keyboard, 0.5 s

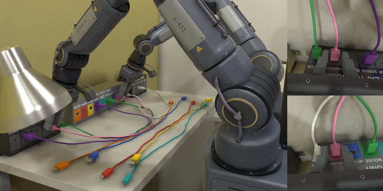R -85 288 1166, -38 91 19, -46 0 -89, 27. L -268 290 801, -36 92 17, -44 0 -90, 27. Base. Camera 345, 0 25 97, 100 0 0

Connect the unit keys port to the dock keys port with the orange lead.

R> d25 r26 w5 e16 L> d10 r26 s18 q14
